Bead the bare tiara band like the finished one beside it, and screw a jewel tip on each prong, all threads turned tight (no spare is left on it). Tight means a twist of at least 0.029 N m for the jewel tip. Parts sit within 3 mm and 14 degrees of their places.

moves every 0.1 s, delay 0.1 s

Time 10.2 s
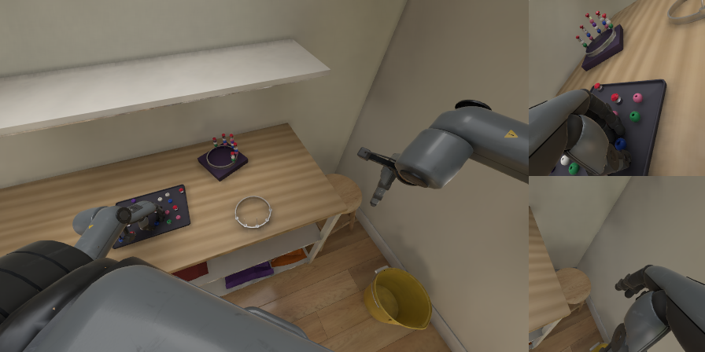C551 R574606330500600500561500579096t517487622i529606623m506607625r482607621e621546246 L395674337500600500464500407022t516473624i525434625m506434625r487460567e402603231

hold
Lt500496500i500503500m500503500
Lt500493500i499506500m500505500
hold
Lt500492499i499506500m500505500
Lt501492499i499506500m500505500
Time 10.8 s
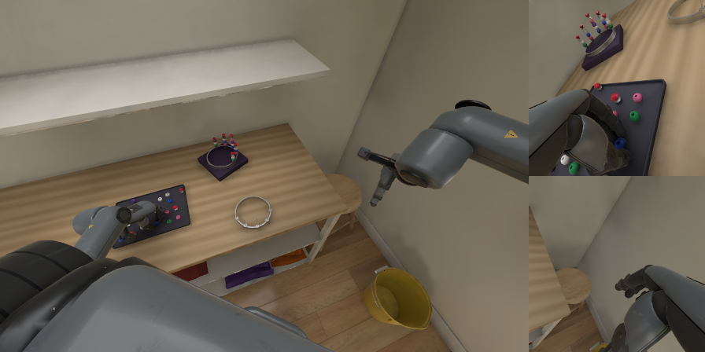C551 R574606330500600500561500579096t517487622i529606623m506607625r482607621e621546246 L395674337500600500464500407015t516470624i525439625m506438625r487460567e402603232

Li499506500m500505500
Lt501499499i500501499m500505500
Lt501495499i500503499m500501500
Lt501491497i500505498m500501498r500500498
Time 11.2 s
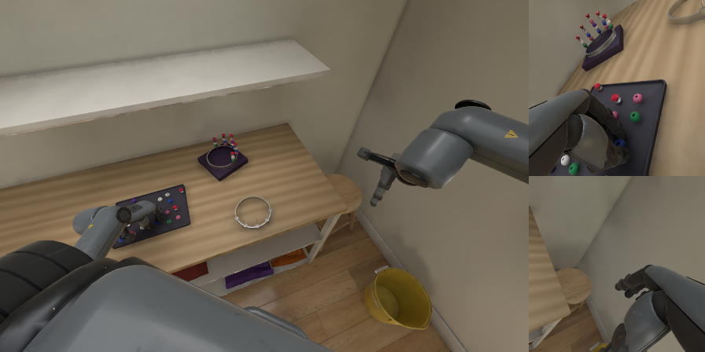C551 R574606330500600500561500579096t517487622i529606623m506607625r482607621e621546246 L395674337500600500464500407009t516468624i524442626m506443625r487460567e402603231

Lt501491498r500500497
L500501500
L500495500r500500497
L504487500
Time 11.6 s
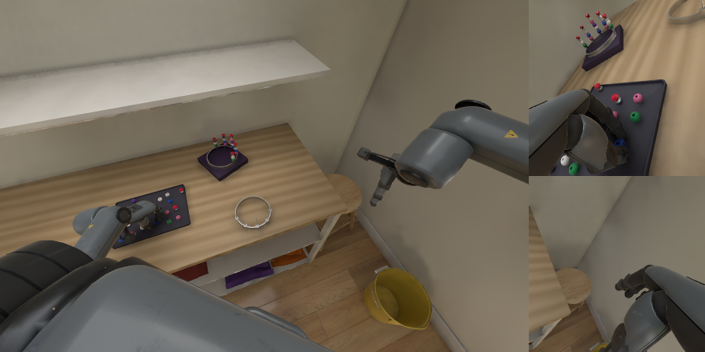C551 R574606330500600500561500579096t517487622i529606623m506607625r482607621e621546246 L395674337500600500464500407009t516467624i524442625m506442624r487460564e402603231

L520479499500499500500r500500497
L538477498500498500500e516507488
L553479498500497500500
L562480499500496500500r500499499
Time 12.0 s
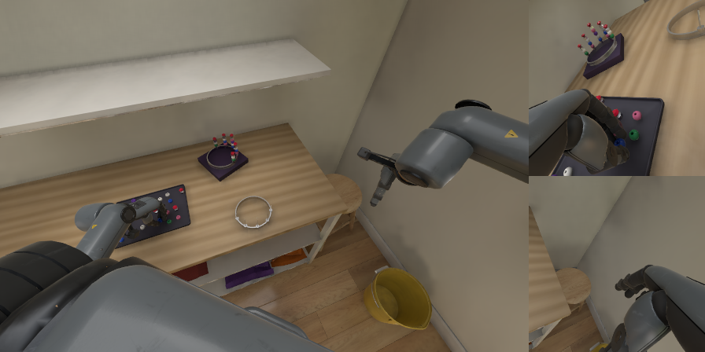C551 R574606330500600500561500579096t517487622i529606623m506607625r482607621e621546246 L405667336500600500465500406009t516467624i524442625m506442624r487460561e405604228

L565481499500496500500
R500500500 L565482498501497500500
L564482498501497500500e523511500
L564482498500497500500e509507507
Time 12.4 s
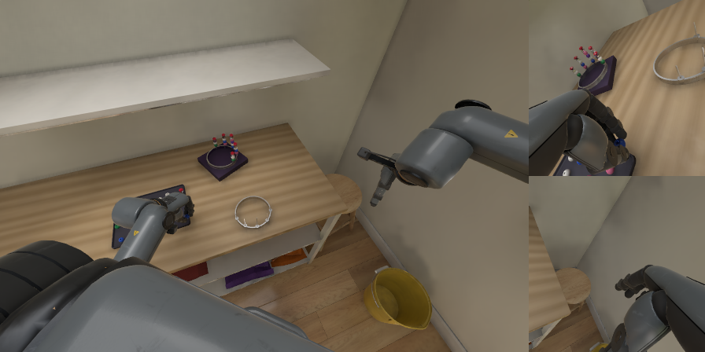C551 R574606330500600500561500579096t517487622i529606623m506607625r482607621e621546246 L432659335500600500471500404009t516467624i524442625m506442624r487459560e418610224

L564482498500497499500e507509512
L564482498500497499500e509512517
L565483497500497500500e514514522
L564483497500497500500e512514529
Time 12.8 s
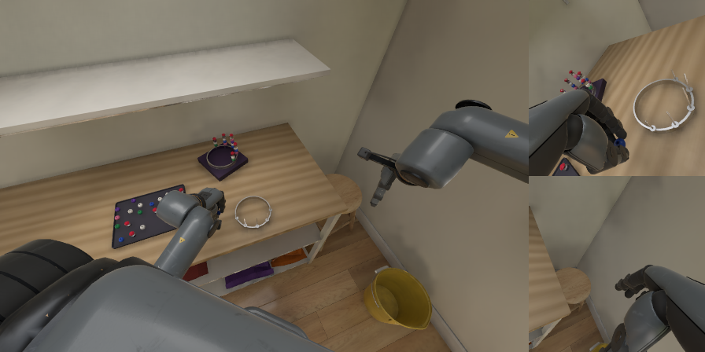C551 R574606330500600500561500579096t517487622i529606623m506607625r482607621e621546246 L461651335500600500476500403009t516467624i524442625m506442624r487459560e423615229

L559485497500497499500e513513531
L550489498500498499500e510511532
L532499499500499499500e506506522
L515508499500499500500e503502508
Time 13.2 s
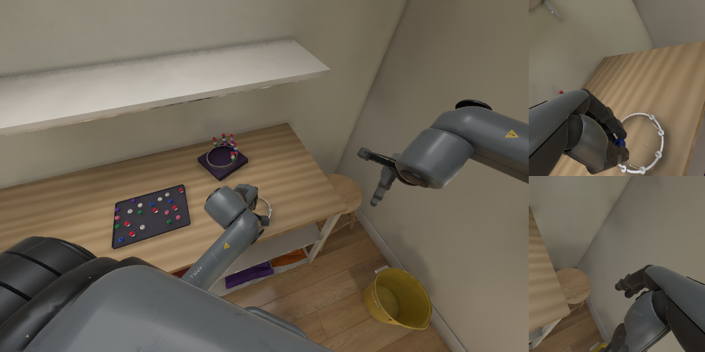C551 R574606330500600500561500579096t517487622i529606623m506607625r482607621e621546246 L487645334500600500480500402009t516467624i524442625m506442624r487459560e428621242

L505507499
hold
hold
hold
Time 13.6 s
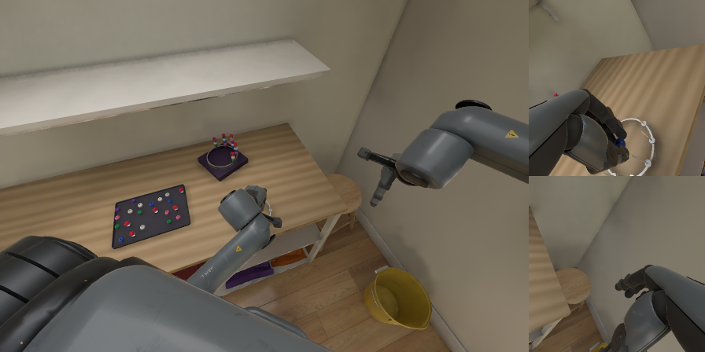C551 R574606330500600500561500579096t517487622i529606623m506607625r482607621e621546246 L491647334500600500481500402009t516467624i524442625m506442624r487459560e429621244

hold
hold
L499503500
L499506500
L499508499
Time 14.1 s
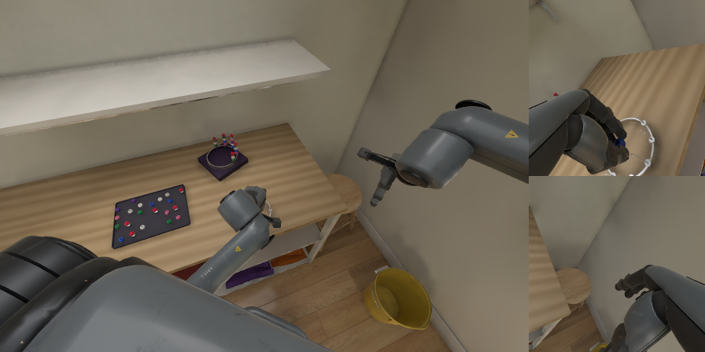C551 R574606330500600500561500579096t517487622i529606623m506607625r482607621e621546246 L491648334500600500481500402009t516467624i524442625m506442624r487459560e429621244

L499509499
L499510499
L499511500
L499509500
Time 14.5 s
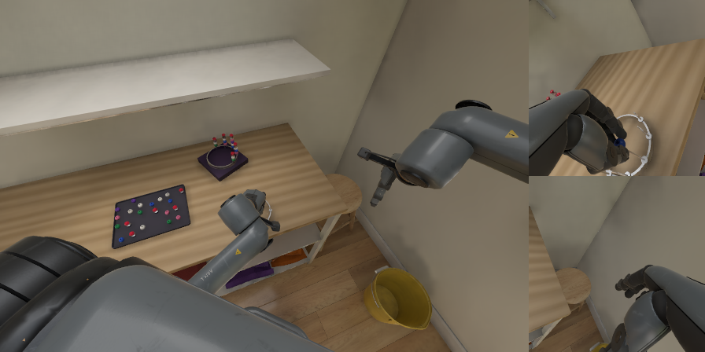C551 R574606330500600500561500579096t517487622i529606623m506607625r482607621e621546246 L491652333500600500481500402009t516467624i524442625m506442624r487459560e428621243

L499506500
L499506499
L499507499
L500509500
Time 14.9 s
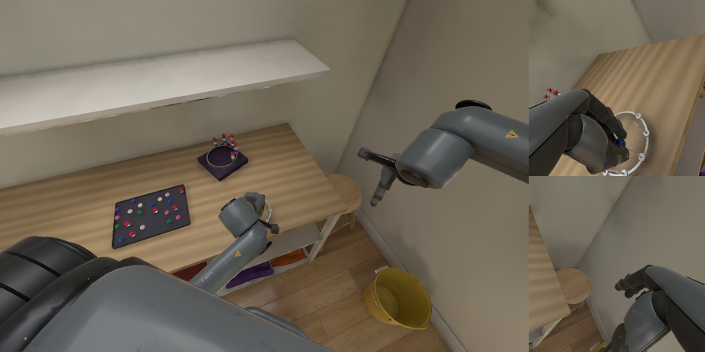C551 R574606330500600500561500579096t517487622i529606623m506607625r482607621e621546246 L490656333500600500481500402009t516467624i524442625m506442624r487459560e428620242

L500512500
L500516500
L501520500
L501522500
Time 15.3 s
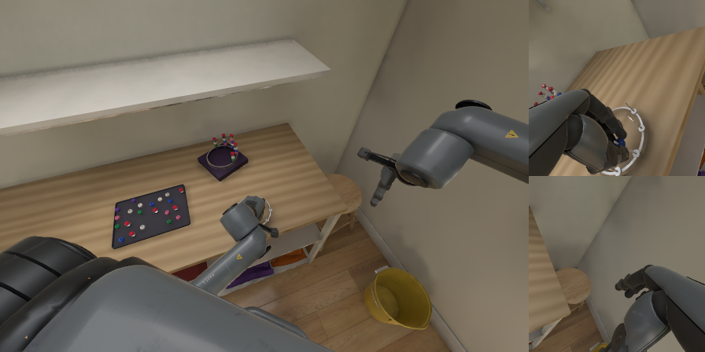C551 R574606330500600500561500579096t517487622i529606623m506607625r482607621e621546246 L490662333500600500481500402009t516467624i524442625m506442624r487459560e427620241

L501521499
L500517500
L500512500
L500506500
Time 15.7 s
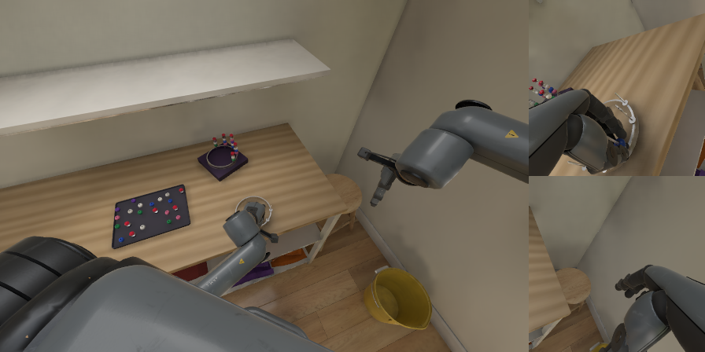C551 R574606330500600500561500579096t517487622i529606623m506607625r482607621e621546246 L490671333500600500481500402009t516467624i524442625m506442624r487459560e428620240

hold
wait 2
L500499500t501496499i500503499m500501500
Lt500499500i500501500m500501500
L500500500t500501500i500499500m500499500
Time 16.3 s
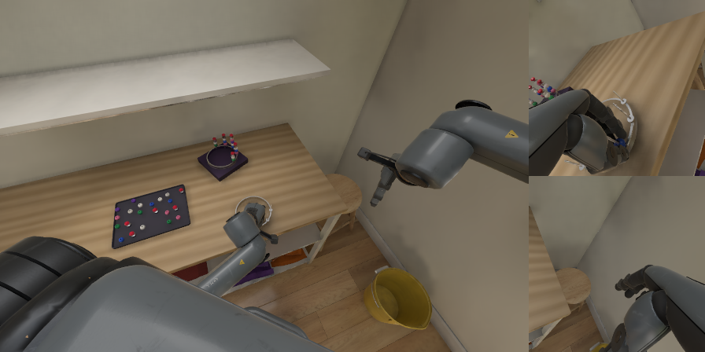C551 R574606330500600500561500579096t517487622i529606623m506607625r482607621e621546246 L490671333500600500481500402009t516467624i524442625m506442624r487459560e428620240

L500500500t500502500i500498500m500498500
L500493500t500502500i500498500m500497500
L500483500t500503500i500497500m500497500
L499471500t501505500i501493500m500494500r500501503
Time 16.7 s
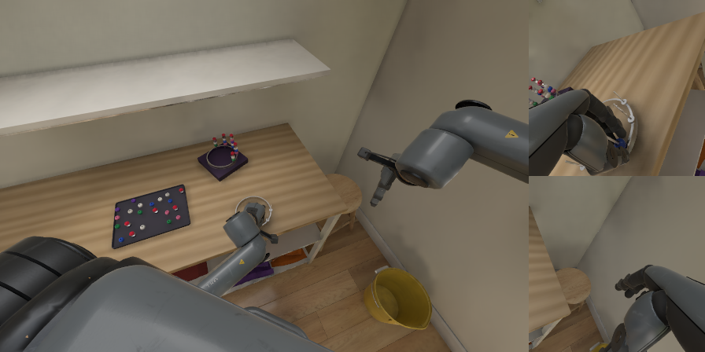C551 R574606330500600500561500579096t517487622i529606623m506607625r482607621e621546246 L490670333500600500481500402013t516469624i525440625m506440624r487459560e428620240

L497463500t501503499i501494499r500501505
L489466501500501500500r500501505
L477475503499502500500i500499499r500500504
L458492506499503500500e471489496
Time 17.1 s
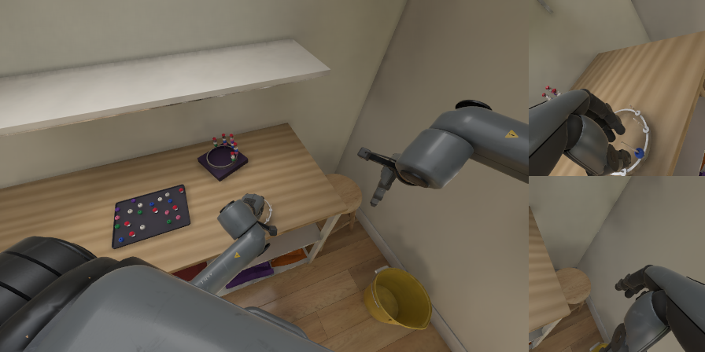C551 R574606330500600500561500579096t517487622i529606623m506607625r482607621e621546246 L488656333500600501481501402022t516473623i525434625m506434624r487460564e427620241

L443508508500503500500e461481490
L436514508500504500500e460476488
L435514508500504500500
L436514508500504500500
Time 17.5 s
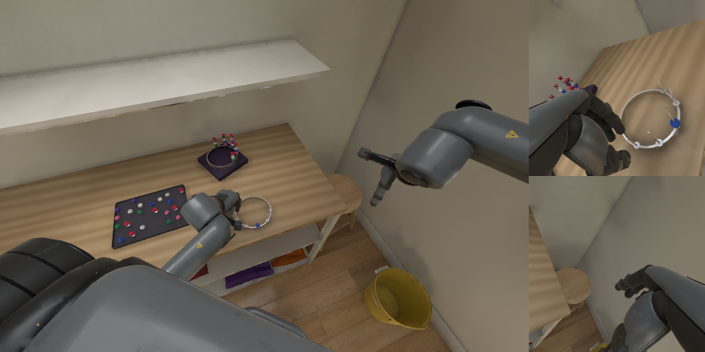C551 R574606330500600500561500579096t517487622i529606623m506607625r482607621e621546246 L466657336500600500475500403022t517472623i525434624m506434624r487460566e412612237

L436515508500504501500
L435515508500504501500
L436515507500504500500
L441513507500503500500
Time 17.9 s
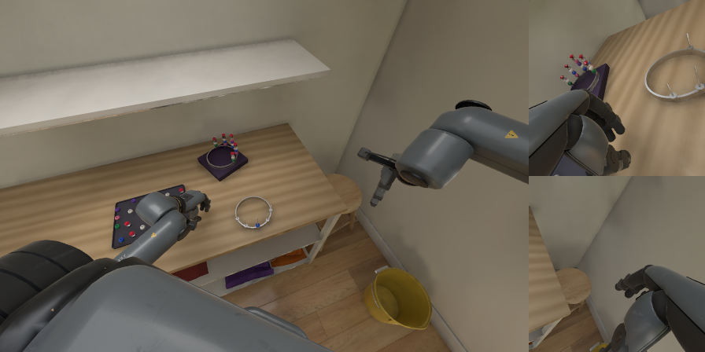C551 R574606330500600500561500579096t517487622i529606623m506607625r482607621e621546246 L437662340500600500469500405022t517472623i525434624m506434624r487460566e396600235

L449511506500503500500
L464508504
L479505502500501500500
L490502501
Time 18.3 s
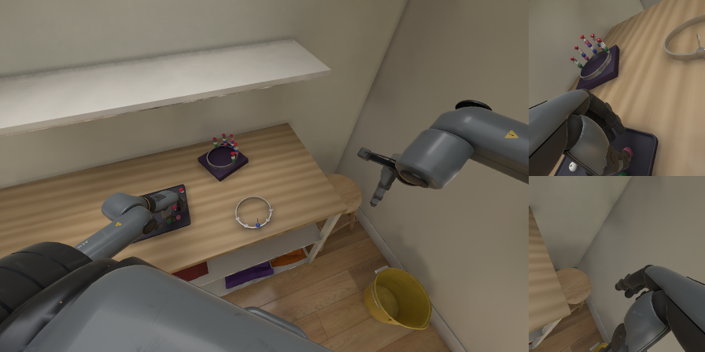C551 R575606330500600500561500579096t517487622i529606623m506607625r482607621e621546246 L415667343501600500465500406022t517473623i525434624m506434624r487460566e386588239

hold
hold
hold
hold
Le502504498
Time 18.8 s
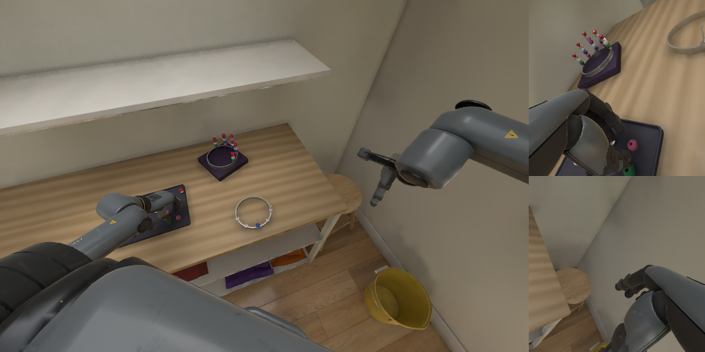C551 R574606330500600500561500579096t517487622i529606623m506607625r482607621e621546246 L412667343500600500464500407022t517473623i525434624m506434624r487460566e385586240

Le510514493
Le519523489
L500500500500500501500e524528489
L501500501e527530490
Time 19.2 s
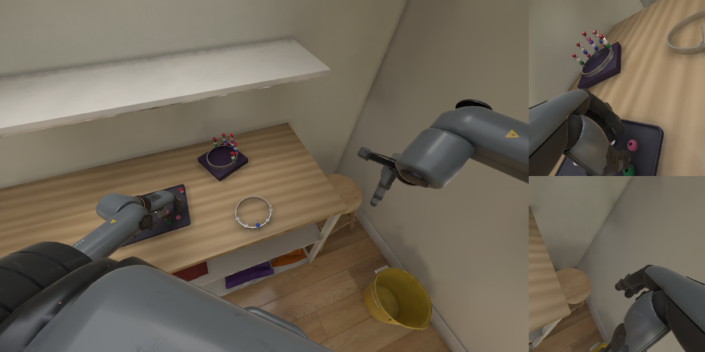C551 R574606330500600500561500579096t517487622i529606623m506607625r482607621e621546246 L412667343501600500464501407022t517473623i525434624m506434624r487460566e389592237

Le530529492
Le532528495
Le534527497
L500499500e536525500
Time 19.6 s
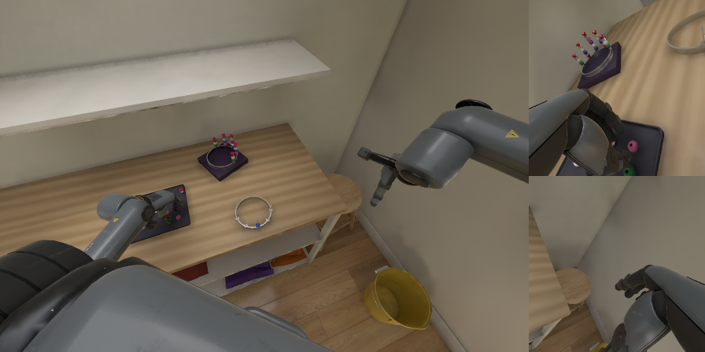C551 R574606330500600500561500579096t517487622i529606623m506607625r482607621e621546246 L413667343500600500464500407022t517473623i525434624m506434624r487460566e402604233

L500499501e536523503
Le525515504
hold
L500500500
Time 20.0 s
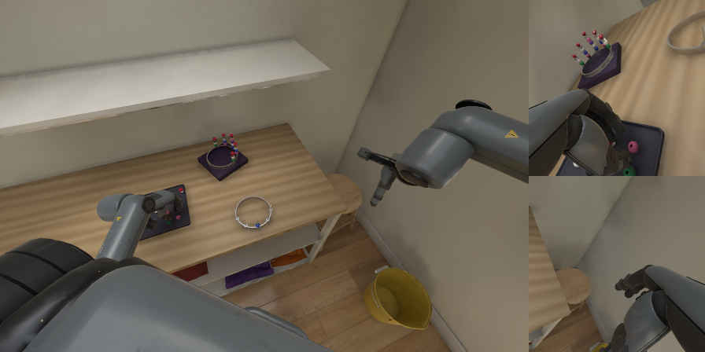C551 R574606330500600500561500579096t517487622i529606623m506607625r482607621e621546246 L412667343500600500464500407022t517473623i525434624m506434624r487460566e416614234

hold
hold
L502503499
L504507499
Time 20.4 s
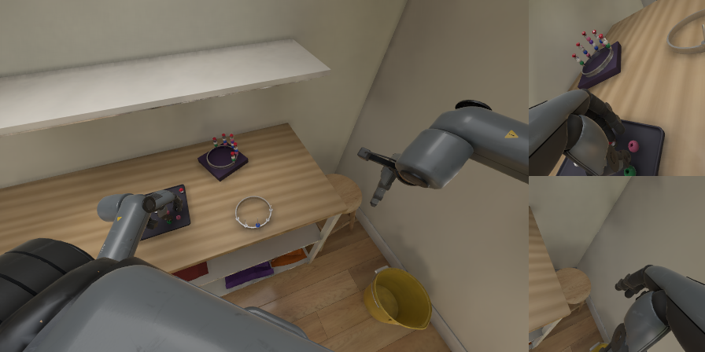C551 R574606330500600500561500579096t517487622i529606623m506607625r482607621e621546246 L413668343500600500464500407022t517473623i525434624m506434624r487460566e417614234

L504512499
L503515500
L502514500
L501510500
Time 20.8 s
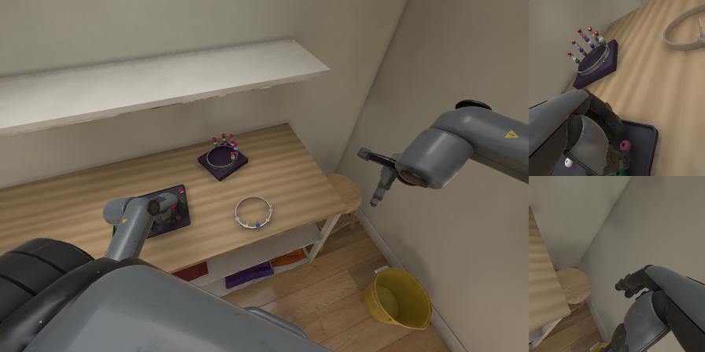C551 R574606330500600500561500579096t517487622i529606623m506607625r482607621e621546246 L414672343500600500464500407022t517473623i525434624m506434624r487460566e418615234

L500505499
hold
L500501500t501498500m500501500
Lt501496500i500501500m500502500r500500497
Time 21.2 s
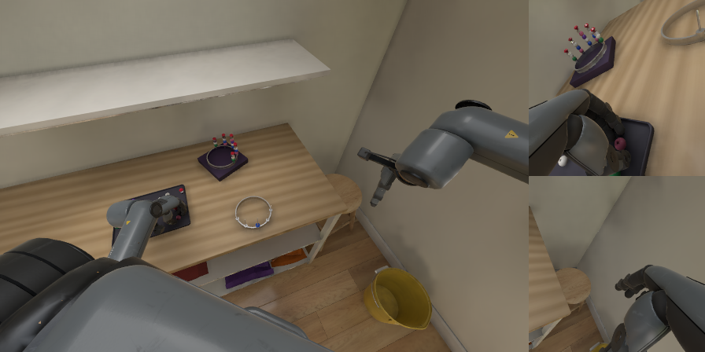C551 R574606330500600500561500579096t517487622i529606623m506607625r482607621e621546246 L414675343500600500464500407022t517472623i525434624m506434624r487460566e418615234

Lm500502499
Lr500500497
L501500500t500496499i500502500m500502499r500500497
L501494500m500501500r500500497
L503487500m500501500
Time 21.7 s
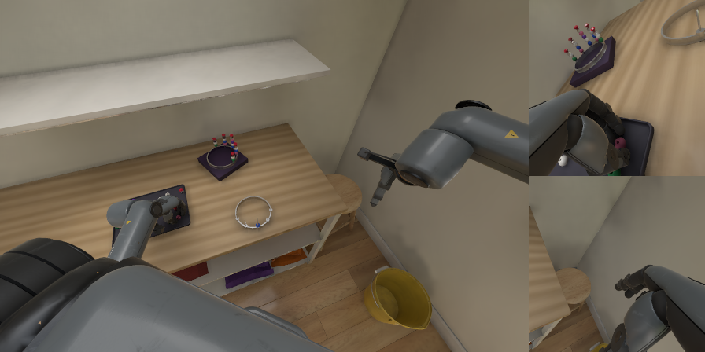C551 R574606330500600500561500579096t517487622i529606623m506607625r482607621e621546246 L414675343500600500464500407017t517469623i525435624m506436623r487460563e418615234

L517482497i500501500m500501500r500499498
L534480495t500502501m500500501r500500506e507500490
L549483493t500500501i500503500m500503501e503497489
L559486492t500499501i500503500e503497490
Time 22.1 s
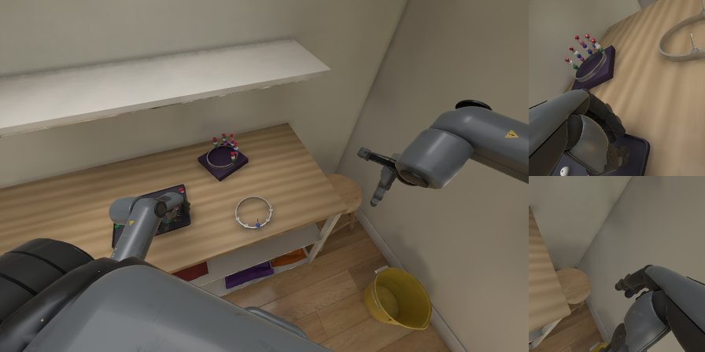C551 R574606330500600500561500579096t517487622i529606623m506607625r482607621e621546246 L422668342500600500464500407014t517467622i525437624m506437624r487459561e420615232

L562488491t500497500i500504500m500504500e504499494
L563488491t500496500i500504500m500505500e507502497
L559489491i500504500m500505500e505503501
L535493495t500497500i500504500m500505500e502502502
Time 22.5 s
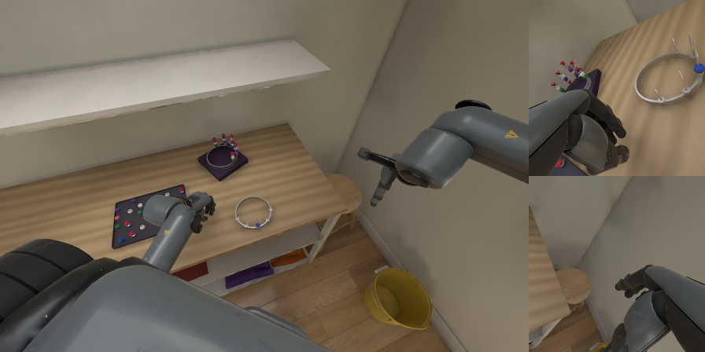C551 R574606330500600500561500579096t517487622i529606623m506607625r482607621e621546246 L449663338499600500464499407008t517466623i525441624m506441624r487460567e422614229

Lt500497500i500504500m500505500
Lt500497500i500504500m500504500
L498501500t500497500i500504500m500503500
Lt500497500i500504500
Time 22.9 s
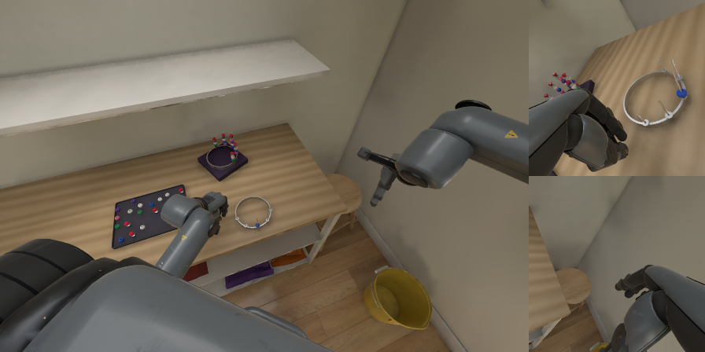C551 R574606330500600500561500579096t517487622i529606623m506607625r482607621e621546246 L458661337499600500464499407000t517462623i524445624m506447625r487460567e423615229

Lt500497500
Lt500499500i500501500m500501500
L494500501t500502500i500498500m500498500
L485501502500501500500t500507500i501490501m500491500
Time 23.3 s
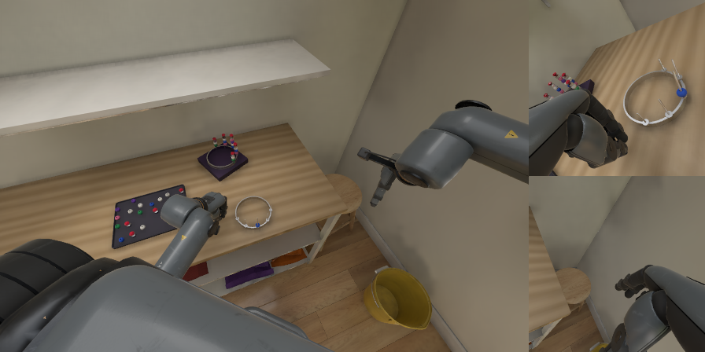C551 R574606330500600500561500579096t517487622i529606623m506607625r482607621e621546246 L458661336500600500464499407000t517460624i524448625m506449625r487460567e423615229

L471502503500502500500t500511500i501487500m500486500
L455504505500502500500t500511500i501488500m500487500
L443505507500503500500
L437505507500504500500
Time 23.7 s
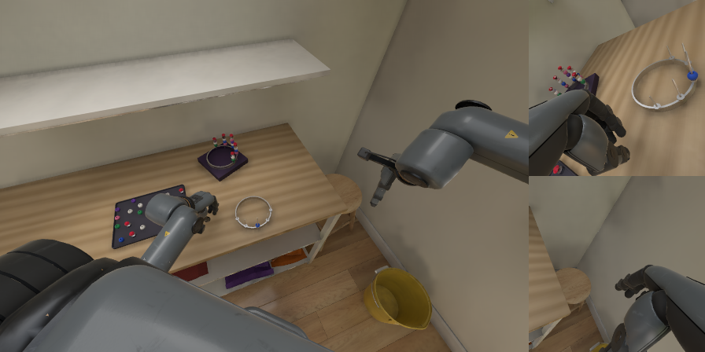C551 R574606330500600500561500579096t517487622i529606623m506607625r482607621e621546246 L445662338500600500462499407017t517470624i525436625m506437625r487460567e415611230

L439504507500503500500e469480505
L445503507500503500500e476483507
L460503505e482487506
L475501503500501500500e489492504
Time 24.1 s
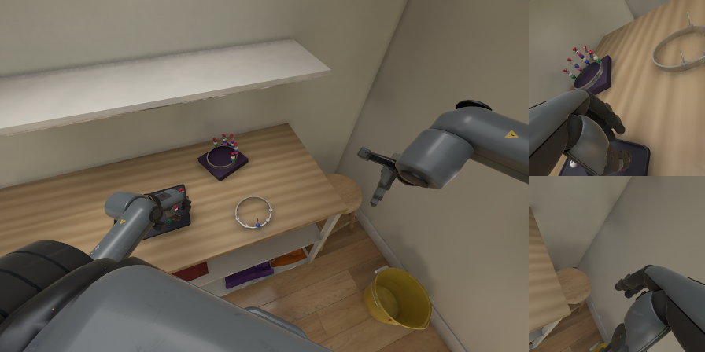C551 R575606330500600500561500579096t517487622i529606623m506607625r482607621e621546246 L419664341500600500457500410023t517473623i525433625m506434625r487460567e401603232

L488501501
hold
hold
hold
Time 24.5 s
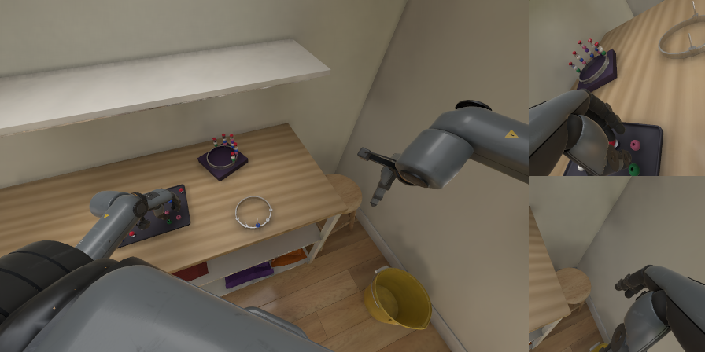C551 R574606330500600500561500579096t517487622i529606623m506607625r482607621e621546246 L412664342500600500456500410023t517473623i525433625m506434625r487460567e398601234

hold
L501504500500498500500
L501507500500495500500
L501509500500494500500
L501508501500495500500
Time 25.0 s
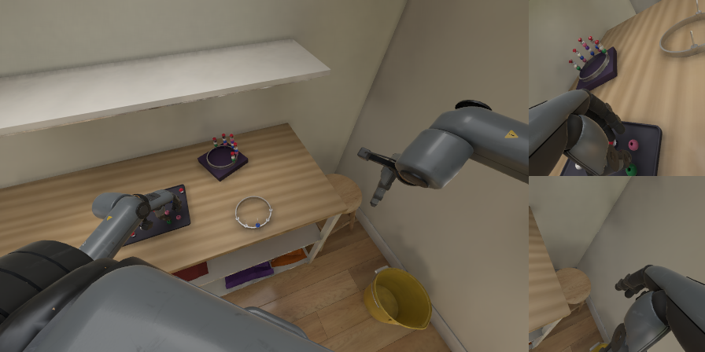C551 R574606330500600500561500579096t517487622i529606623m506607625r482607621e621546246 L412666342500600500460500409023t517473623i525433625m506434625r487460567e400602233

L500505501500497500500
hold
L500500499
hold
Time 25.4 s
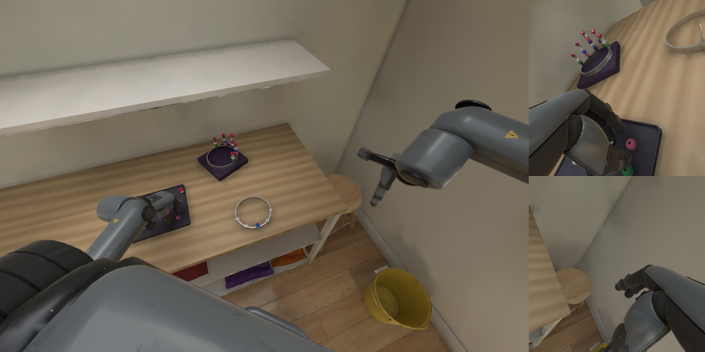C551 R574606330500600500561500579096t517487622i529606623m506607625r482607621e621546246 L412668342500600500464500407023t517473623i525433625m506434625r487460567e402604233

L500500500
L502503501
L504507502
L504512503
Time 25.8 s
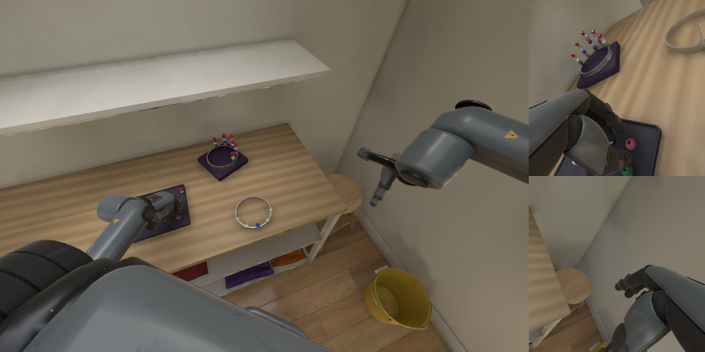C551 R574606330500600500561500579096t517487622i529606623m506607625r482607621e621546246 L413668342500600500464500407023t517473623i525433625m506434625r487460567e402604233

L504514503
L502513501
L501510500
L500505500
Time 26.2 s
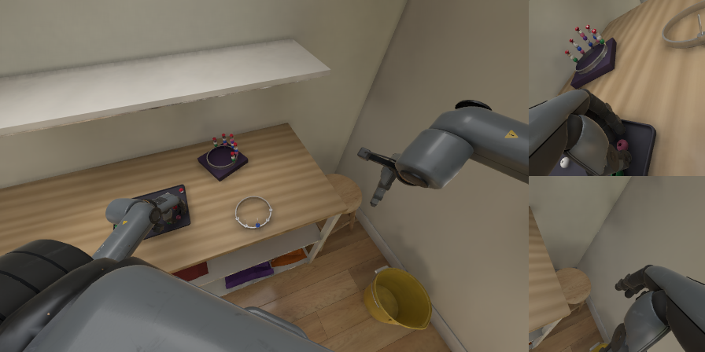C551 R574606330500600500561500579096t517487622i529606623m506607625r482607621e621546246 L414674343500600500464500407023t517473623i525433625m506434625r487460567e404606235

hold
hold
hold
Lt500495500i500505500m500505500
hold
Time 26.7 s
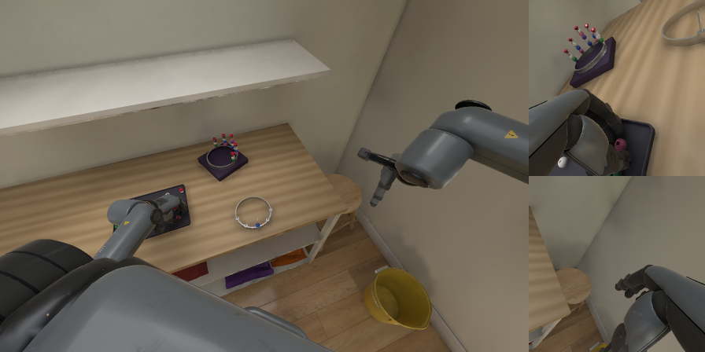C551 R574606330500600500561500579096t517487622i529606623m506607625r482607621e621546246 L414675344500600500464500407023t517473623i525434625m506434625r487460567e404607235

Lt500494500i499506500m500505500
Lt500495500i499506500m500505500
Lt500495500i499506500m500505500
Lt500495500i499507500m500505500
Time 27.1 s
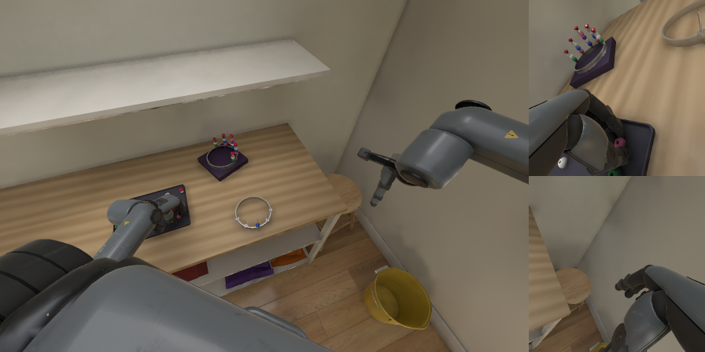C551 R574606330500600500561500579096t517487622i529606623m506607625r482607621e621546246 L414675344500600500464500407012t517468624i525439625m506440625r487460567e404607235

Lt500498499i500503499m500501499
Lt501494498i500504498m500502499r500500498
L499499499r500500497
L499492499t501492498i500505498m500503499
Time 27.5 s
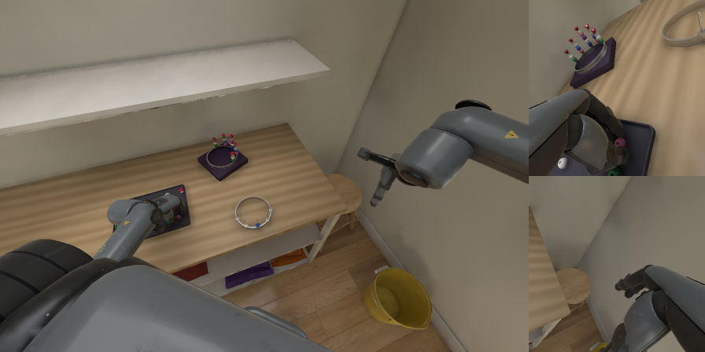C551 R574606330500600500561500579096t517487622i529606623m506607625r482607621e621546246 L414675344500600500464500407010t516467624i525441625m506441625r487460566e404607235

L509484499r500500497
L526481496t501495499i500504499r500500497
L543482493
L555484491r500499498
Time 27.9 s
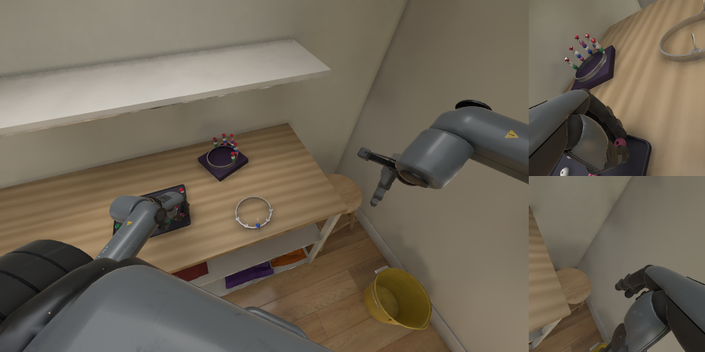C551 R575606330500600500561500579096t517487622i529606623m506607625r482607621e621546246 L422668342500600500464500407009t516467624i525441625m506442625r487460562e405607233

L562486491501500500500t501494499m500502499
L563487491
L562488491t501493498
L562488491i500504499m500503499e521511503
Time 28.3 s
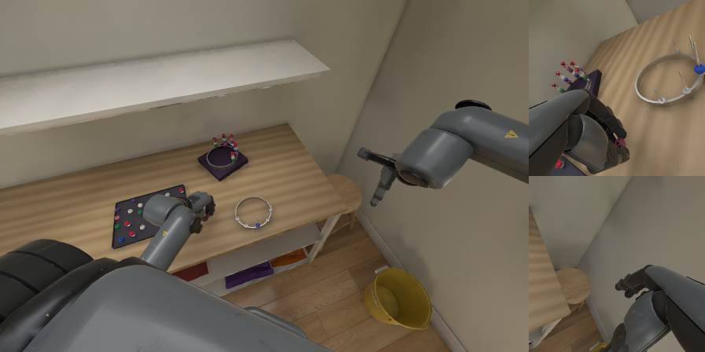C551 R574606330500600500561500579096t517487622i529606623m506607625r482607621e621546246 L449663338500600500464500407009t516467624i525441625m506442625r487459561e417612230

L559488491r500500499e514508507
L553489492i500505499e506506511
L541492493500500499500e505505511
L526496495
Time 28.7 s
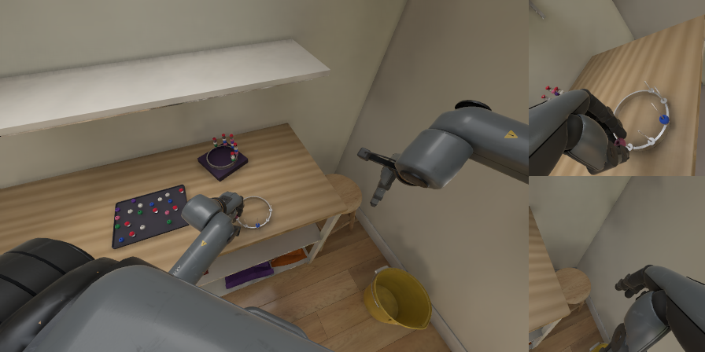C551 R574607330500600500561500579096t517487622i529606623m506607625r482607621e621546246 L474658335499600500464500407009t517467624i525441625m506442625r487459560e424617233

L514498498
Lt501494499i500504499m500502499
hold
Lr500500501
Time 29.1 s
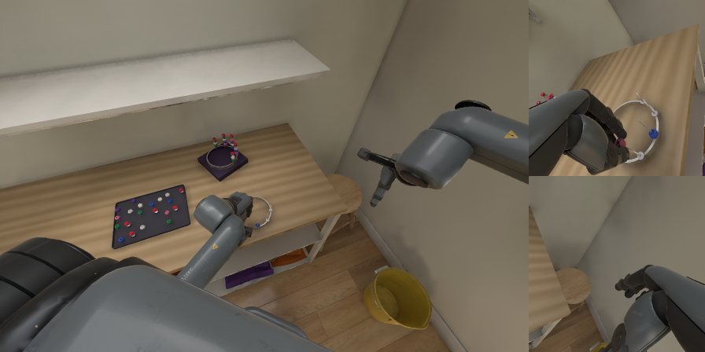C551 R574606330500600500561500579096t517487622i529606623m506607625r482607621e621546246 L479657334500600500464500407009t516467624i525442626m506442625r487459560e426618234

hold
hold
L501502500
L501503500
L500503500
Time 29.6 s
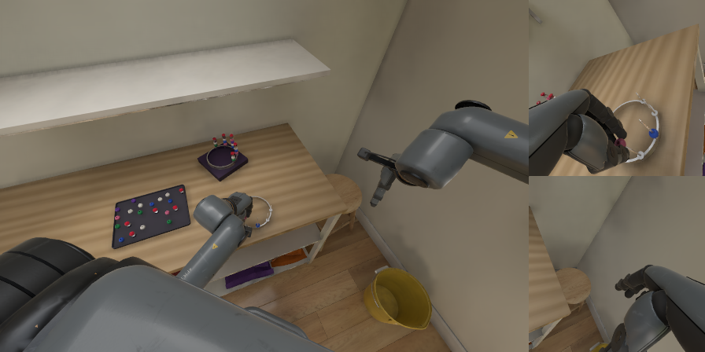C551 R574606330500600500561500579096t517487622i529606623m506607625r482607621e621546246 L479658334500600500464500407009t516467624i525442626m506442625r487459561e426618234

L500503500
L500505500
L500509500
L500512499
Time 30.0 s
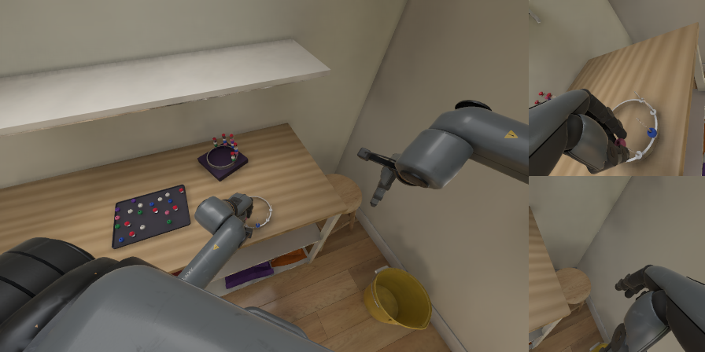C551 R574606330500600500561500579096t517487622i529606623m506607625r482607621e621546246 L479659334500600500464500407009t516467624i525442626m506442625r487459561e426618234

L500516499
L500521500
L501520500
L501516500e495500503
